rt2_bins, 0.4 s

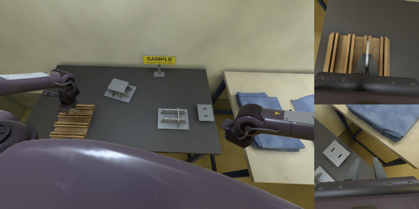R 434 -252 1016, 49 -28 -82, -50 -86 0, 30. L 320 628 933, -15 54 -83, 97 25 -1, 5. Base. Camera 120 22 1625, 48 15 -87, 29 -96 0

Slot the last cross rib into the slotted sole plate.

0 128 128 128 128 128 128 186 159 101 160 127 127 104 255 128 128 128
